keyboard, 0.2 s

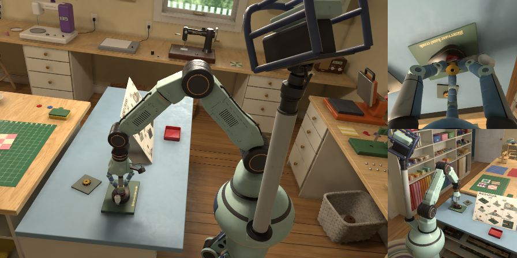R -187 874 859, 0 100 -1, -72 0 -69, 25, tips 0 -20 147, 18 11 147, -17 10 147. Base. Camera 958, 7 55 83, 99 -12 0

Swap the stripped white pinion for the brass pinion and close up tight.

> r1 q2 x16 thumb 0 6 -2 index -5 -2 -3 middle 4 -2 -3
